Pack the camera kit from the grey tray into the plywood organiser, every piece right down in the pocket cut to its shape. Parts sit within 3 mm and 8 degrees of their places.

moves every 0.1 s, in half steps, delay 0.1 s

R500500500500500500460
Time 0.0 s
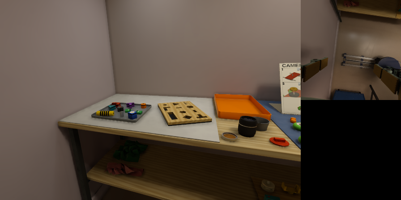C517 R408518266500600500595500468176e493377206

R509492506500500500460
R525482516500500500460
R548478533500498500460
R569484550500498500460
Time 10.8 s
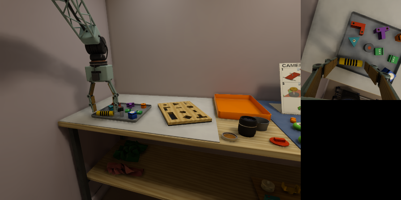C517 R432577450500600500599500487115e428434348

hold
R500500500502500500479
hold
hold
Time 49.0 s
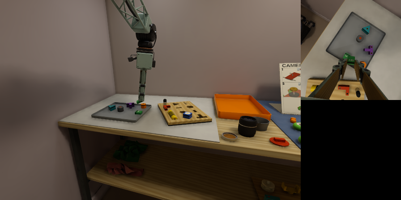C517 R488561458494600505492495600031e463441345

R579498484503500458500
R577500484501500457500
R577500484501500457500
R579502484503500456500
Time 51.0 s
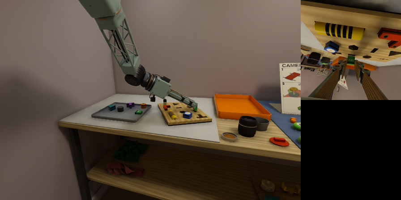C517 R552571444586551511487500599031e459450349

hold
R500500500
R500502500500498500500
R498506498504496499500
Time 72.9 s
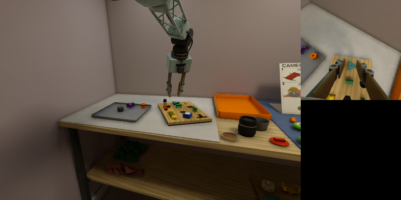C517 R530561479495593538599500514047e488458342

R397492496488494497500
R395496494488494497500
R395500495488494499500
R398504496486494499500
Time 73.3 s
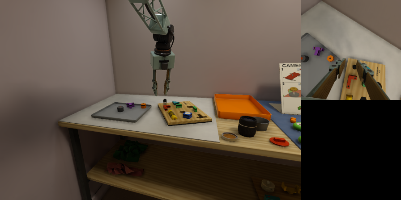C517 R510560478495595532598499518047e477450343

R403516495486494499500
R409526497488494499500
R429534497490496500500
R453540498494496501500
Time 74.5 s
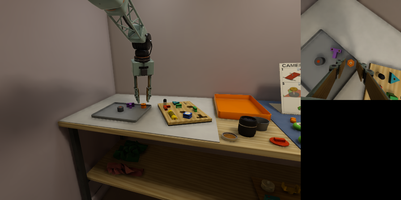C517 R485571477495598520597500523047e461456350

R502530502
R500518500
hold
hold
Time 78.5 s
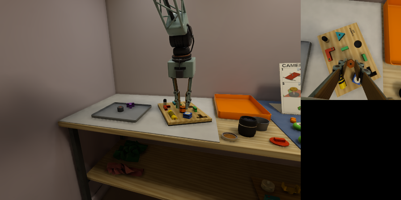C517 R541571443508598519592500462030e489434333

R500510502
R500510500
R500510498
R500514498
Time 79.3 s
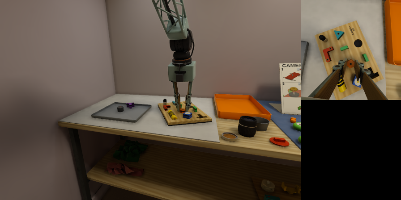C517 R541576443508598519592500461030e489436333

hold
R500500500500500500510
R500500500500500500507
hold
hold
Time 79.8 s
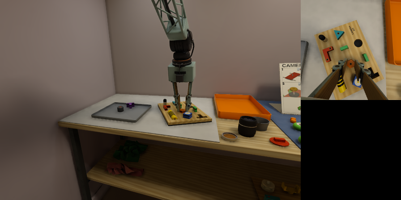C517 R541576443508598519592500461037e489436333

hold
hold
R500478500500500500517
R496458501
R470448508500496500500
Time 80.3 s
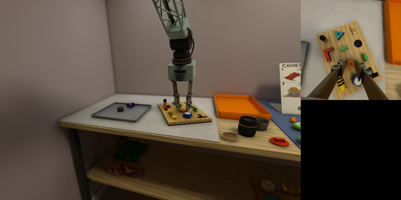C517 R541571443508598520592500461044e489433332

R442458514500492500500
R418472521502490498500
R407484523502490498500
R400498525502490500500
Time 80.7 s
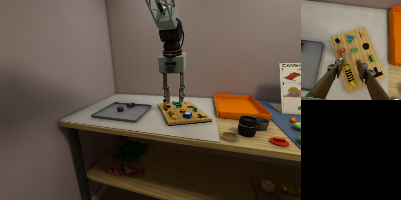C517 R525564447507597522595500467054e479425333

R399500523502490500500
R401498523502490500500
R401500523502490502500
R400500525504488501500
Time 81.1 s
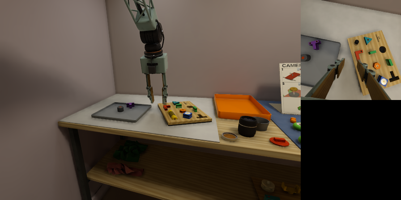C517 R503564452506597524597500474054e467422335

R400500525504488501500
R400500525504490501500
R401500523502490500500
R399502523502488500500
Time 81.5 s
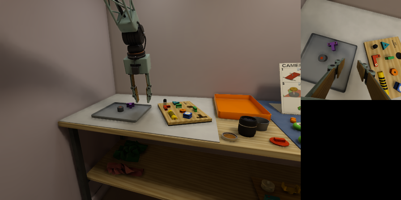C517 R483564457505596526598500481054e457421337

R401502523504490501500
R405506522504490501500
R409510521504490501500
R422516520503492503500
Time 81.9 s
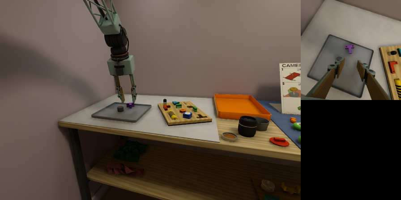C517 R462565463504596529599499489054e445421340

R441518516503494503500
R465520509502494500500
R483518502502496500500
R494510501
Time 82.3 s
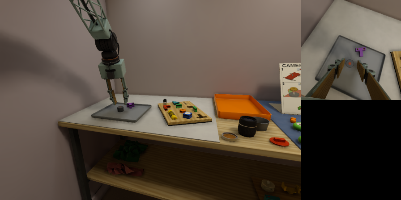C517 R450570466503595530600499494054e438424342

R498502502
hold
hold
R500516500
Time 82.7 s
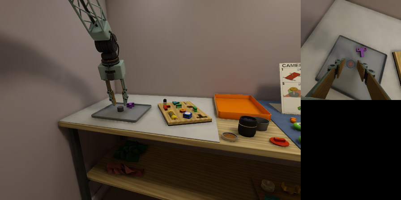C517 R450570466502595531600500494054e438424342

R500528500
R500530500
R500518498
R500506500
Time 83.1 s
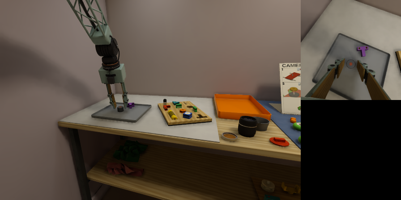C517 R450576466502595531600500494054e438427344

hold
hold
R500500500500500500479
hold
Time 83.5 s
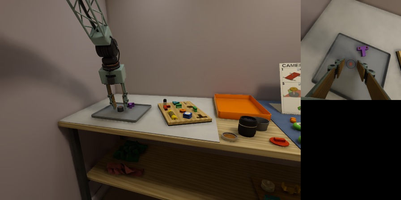C517 R450576466502595531600500494054e438427344

hold
hold
hold
hold
R500500500500500500494
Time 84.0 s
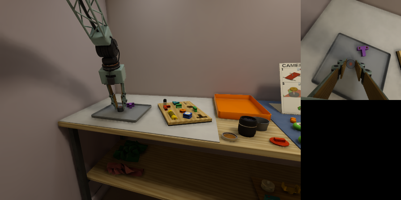C517 R450576466502595531600500494037e438427344

hold
hold
R504478501
R512456501
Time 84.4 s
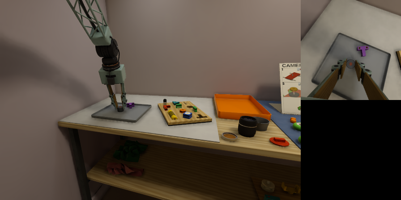C517 R450576466502595531600500494036e438427344

R537438498
R562442497
R586454498
R598470499
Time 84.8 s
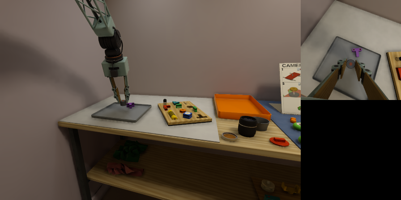C517 R460563465502595531600499494036e445420340

R605490498
R605496496
R605498496
R607500499
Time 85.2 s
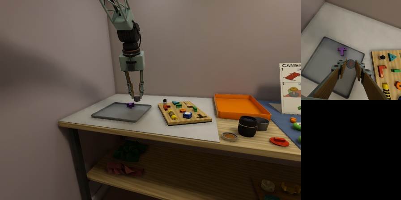C517 R483560465501595530600500494036e459423338

R607500499
R607502499
R605502498
R605500498
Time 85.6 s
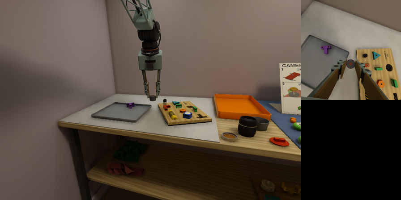C517 R503560464501595530600500494036e469428338

R607500497
R607500499
R607502499
R605506498
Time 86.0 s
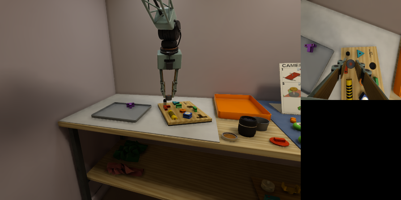C517 R530560463501595530600501494036e486440336

R603514498
R597520498
R574534500
R549540502
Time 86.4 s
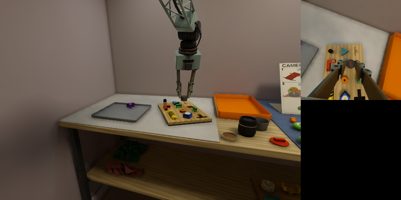C517 R551563462501596530600501494036e498455336

R524538501
R506528501
R498514502
hold
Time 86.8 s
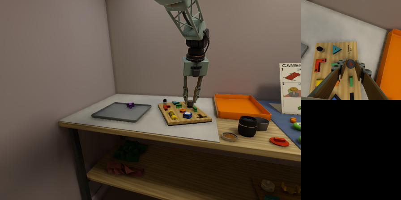C517 R556571462502595531600500494036e499460336

hold
hold
hold
R500504500
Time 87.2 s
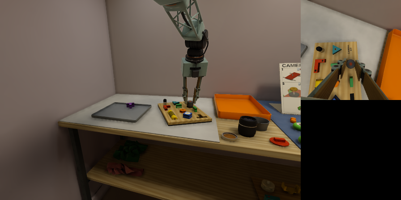C517 R556571462502595531600500494036e499460336

R500506500498500500500
R500510500
R500510500
R500510500
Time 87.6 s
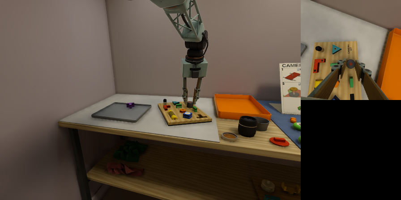C517 R556572462502595530600500494036e499462337

R500512500
R500512500
R500512500
R500508498
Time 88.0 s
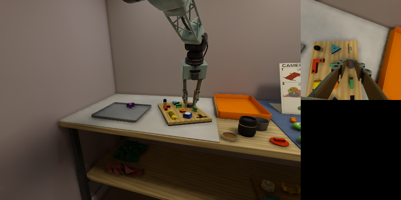C517 R556575462502595530600499494036e499463337

hold
hold
hold
R500500500500500500510
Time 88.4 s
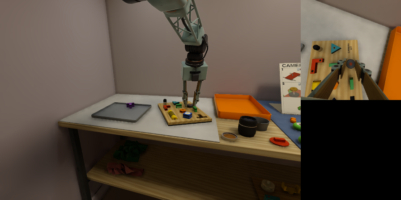C517 R556575462502595530600500494036e499463337

R500500500500500500508
hold
hold
hold
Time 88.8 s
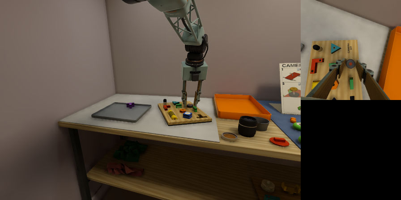C517 R556575462502595530600500494045e499463337

hold
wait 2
R498478500
R494456501498498500487
R468438505496496499500
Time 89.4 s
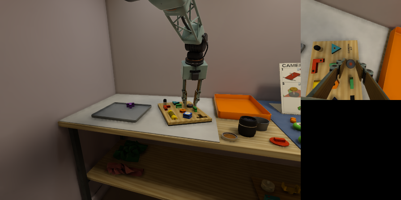C517 R555571462502595530600499494044e499461337

R440444512494494501500
R415458512492494500500
R404474516492494498500
R394488516492494498500
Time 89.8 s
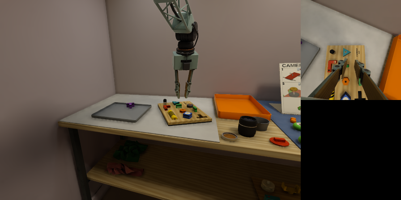C517 R539561465501597526600499499032e489452339

R394496516492494500500
R396498516494494501500
R397500514494494501500
R394500516494492501500
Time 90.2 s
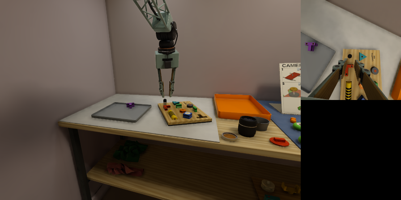C517 R516561469501598522600498503031e476448343

R394502516492492500500
R397500514491494502500
R396498516493494503500
R396502516494492501500
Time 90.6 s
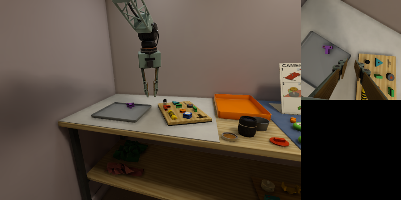C517 R493560473500599517600499508032e463449348

R397508514494492501500
R400514515493494503500
R407520515493494503500
R428532511496494501500
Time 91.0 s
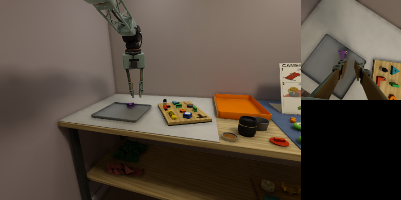C517 R471563476499599512599499514032e451455352

R451540508498496502500
R478536506
R494528501
R502512500500500502500
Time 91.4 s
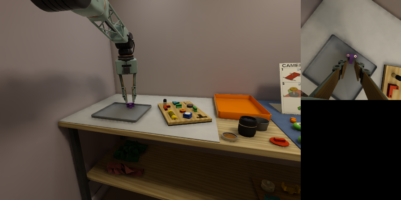C517 R464571477499599510599499515032e447462354

hold
hold
hold
R500516500
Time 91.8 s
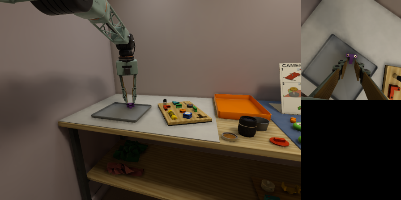C517 R464571477499599510599500515032e448463355

R498532500
R500532500
R500518500
R500506500
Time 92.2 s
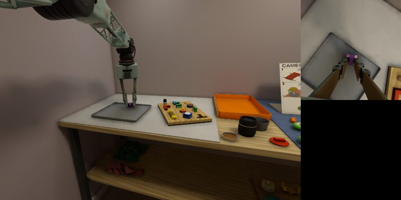C517 R464577477498600510599500515031e448466355

hold
hold
R500498500500500500479
hold
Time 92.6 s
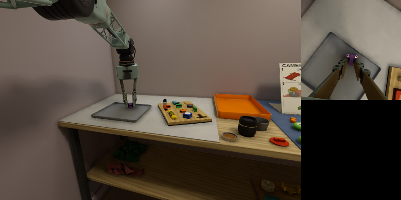C517 R464577477498599510599500515031e448466355

hold
hold
hold
R500500500500500500494
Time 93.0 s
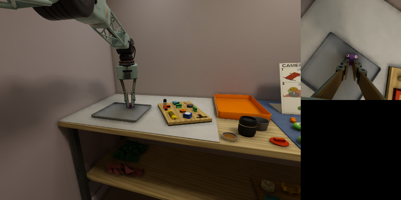C517 R464577477498600510599500515014e448466355

hold
hold
R502490500500508500500
R502478498500516502500
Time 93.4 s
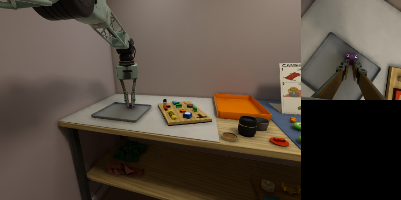C517 R464577477499599510599500513014e448466355

R507466495498524502500
R514462493497532503500
R521462490497536503500
R527464488497536503500
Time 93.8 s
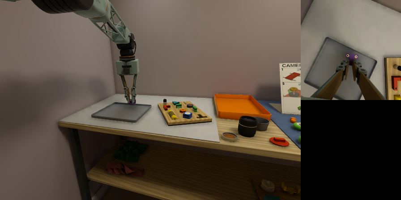C517 R467569476499600509599502490014e449461354

R532470484495536503500
R539476482495536503500
R541484480495536503500
R542488478496536501500
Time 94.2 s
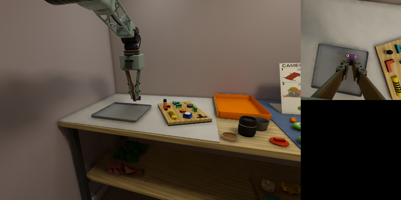C517 R475563472499600507593504462014e454457352

R541490480496536501500
R543490481498536502500
R545496479498538502500
R544498479496538501500
